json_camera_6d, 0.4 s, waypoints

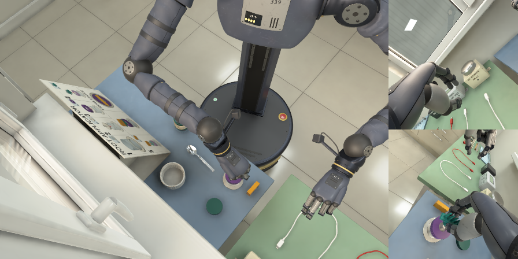R 140 133 1066, 5 41 91, 75 59 -30, 10, tips 16 35 124, 24 60 125, 7 60 125, -10 43 56, -22 41 51. L 341 233 944, -17 80 58, 65 -35 67, 26, tips 14 -26 124, 23 -67 125, 6 -67 125, -10 -40 66, -21 -39 60. Base. Camera 1144, -5 -41 -91
{"right": {"position": [0.140, 0.133, 1.066], "rotation": [0.665, -0.693, 0.278, 0.745, 0.593, -0.305], "gripper": 0.010, "thumb": [0.016, 0.035, 0.124], "index": [0.024, 0.060, 0.125], "middle": [0.007, 0.060, 0.125], "ring": [-0.010, 0.043, 0.056], "little": [-0.022, 0.041, 0.051]}, "left": {"position": [0.341, 0.233, 0.944], "rotation": [-0.738, -0.488, 0.466, 0.654, -0.347, 0.672], "gripper": 0.026, "thumb": [0.014, -0.026, 0.124], "index": [0.023, -0.067, 0.125], "middle": [0.006, -0.067, 0.125], "ring": [-0.010, -0.040, 0.066], "little": [-0.021, -0.039, 0.060]}, "base": [0.000, 0.000, 0.000]}

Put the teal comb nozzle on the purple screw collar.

{"right": {"position": [0.141, 0.135, 1.066], "rotation": [0.670, -0.689, 0.278, 0.741, 0.592, -0.317], "gripper": 0.000, "thumb": [0.020, 0.066, 0.110], "index": [0.021, 0.044, 0.119], "middle": [0.005, 0.044, 0.117], "ring": [-0.010, 0.043, 0.056], "little": [-0.021, 0.041, 0.051]}, "left": {"position": [0.340, 0.232, 0.943], "rotation": [-0.737, -0.488, 0.467, 0.655, -0.346, 0.672], "gripper": 0.026, "thumb": [0.015, -0.026, 0.124], "index": [0.023, -0.067, 0.125], "middle": [0.006, -0.067, 0.125], "ring": [-0.010, -0.040, 0.065], "little": [-0.021, -0.039, 0.060]}, "base": [0.000, 0.000, 0.000]}
